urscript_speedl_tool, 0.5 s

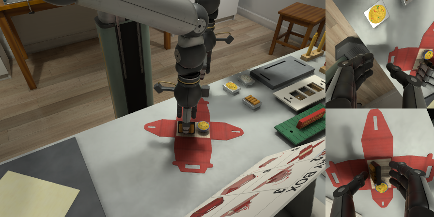R 59 540 543, 0 100 -1, 10 1 99, 49, tips 0 -37 146, 23 30 146, 0 30 146, -23 30 146. L 127 497 746, -1 98 -17, -10 -17 -98, 30, tips 0 25 145, 23 -23 147, 0 -23 146, -23 -22 147. Base. Camera 577, -2 67 74, 100 2 0

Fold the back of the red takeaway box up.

speedl(in_tool([-0.024, -0.169, -0.046, -0.20, 0.00, 0.00]), a=5) # right
rq_move(187) # right
set_thumb([0.000, 0.022, 0.000]) # right
set_index([0.000, -0.011, 0.000]) # right
set_middle([0.000, -0.012, 0.000]) # right
set_ring([0.000, -0.014, 0.000]) # right
speedl(in_tool([-0.047, 0.099, 0.095, 0.00, 0.00, 0.00]), a=5) # left
rq_move(194) # left
set_thumb([0.000, 0.000, 0.000]) # left
set_index([0.000, 0.000, 0.000]) # left
set_middle([0.000, 0.000, 0.000]) # left
set_ring([0.000, 0.000, 0.000]) # left
set_base([0.000, 0.000, 0.000])
